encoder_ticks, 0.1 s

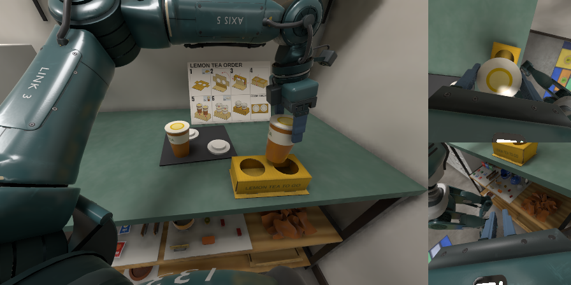R joints 110 109 -103 112 -39 85 -78, 292 -357 77, 10 82 -56, 99 -12 -1, 14. L joints 128 16 -107 85 -55 74 1, 471 -7 177, 13 -22 -97, -88 -47 -2, 80. Torso joints 274. Base. Head 24 36. Camera 110 35 358, 74 33 -59, 40 -91 0
3295,3289,873,3328,1604,3020,1164,14,3505,2234,830,3017,1424,2895,2058,80,274,0,0,2048,2319,2458

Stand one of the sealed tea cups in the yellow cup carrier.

3295,3290,873,3328,1604,3020,1163,14,3504,2223,832,3011,1425,2894,2063,75,274,0,0,2048,2319,2458
